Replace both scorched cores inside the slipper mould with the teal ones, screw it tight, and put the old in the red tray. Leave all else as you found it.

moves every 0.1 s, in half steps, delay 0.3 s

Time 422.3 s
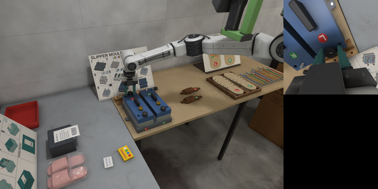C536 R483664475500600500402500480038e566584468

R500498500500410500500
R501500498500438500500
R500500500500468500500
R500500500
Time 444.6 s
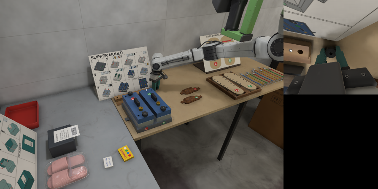C536 R527688525500600501567500574029e598599488

hold
R500478500e507484511
R500456500500496500500e516472521
R500440500500482500500e521466524
R501434498498464499500e519464523
R499418497498436499500e522452525
R498400496498410499500e521440527
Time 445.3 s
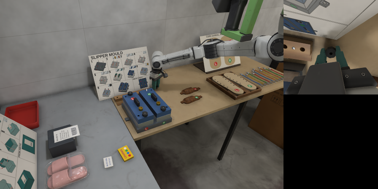C536 R527684525500600501566499575029e600596490

R497390493500396500500e519434527
R496390491498394499500e518432520
R493390484498392499500e510434515
R490390478498392499500e506436510
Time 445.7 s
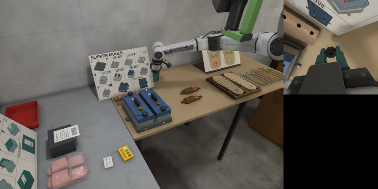C536 R526666525500600501527499596029e605586496

R487394471500392500500e500438507
R481400461500392500500e492442502
R474414443500392500500e485450498
R466434424500392500500e475462492
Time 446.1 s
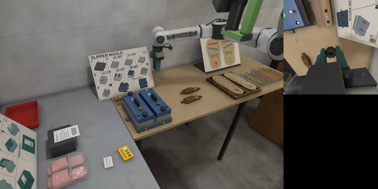C536 R525643521500600500449500586029e608572499

R460464411500392500500e468484488
R457492407500394500500e459496483
R462532415500396500500
R469562431500398500500
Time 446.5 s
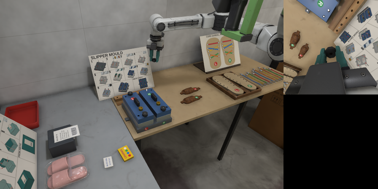C536 R519625510500600500403500523029e605561499

R477584452500396500500e470546484
R485600470500394500500e480546486
R491604483500396500500e485552486
R496598491500402500500e489550487
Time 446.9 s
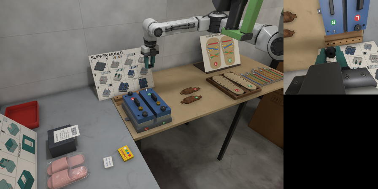C536 R511630492500600500415500447029e597565496

R499578495499426502500e494542490
R501554498499452502500e497528493
R500528500500476500500
hold
